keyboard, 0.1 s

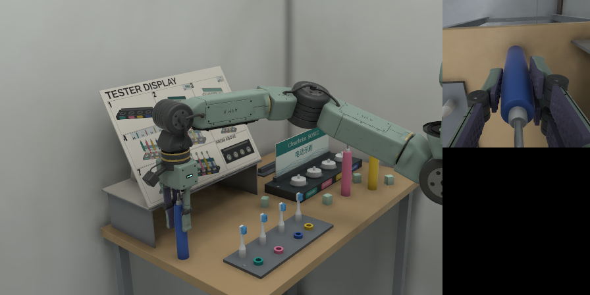R -114 498 984, 0 100 0, -70 0 71, 27. Base. Camera 1442, -1 31 95, 100 4 0

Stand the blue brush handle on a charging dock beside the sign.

> d3 r5 w3 e1 x26
